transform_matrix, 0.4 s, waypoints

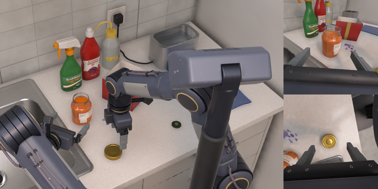R 389 -42 96, -1 -1 -100, -97 26 1, 85. L 546 50 61, 57 -79 -24, -81 -58 0, 110. Camera -458 504 1218, 59 -43 -68, -54 -84 6
right matrix: -0.257 -0.966 -0.008 0.389 -0.966 0.257 -0.006 -0.042 0.007 0.006 -1.000 0.096; gripper: 0.085
left matrix: 0.135 -0.812 0.567 0.546 -0.195 -0.583 -0.789 0.050 0.971 -0.004 -0.237 0.061; gripper: 0.110

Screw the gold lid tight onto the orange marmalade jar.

right matrix: -0.262 -0.965 0.000 0.397 -0.965 0.262 0.000 -0.029 0.000 0.000 -1.000 0.064
left matrix: 0.142 -0.812 0.566 0.547 -0.201 -0.583 -0.787 0.051 0.969 -0.002 -0.246 0.061
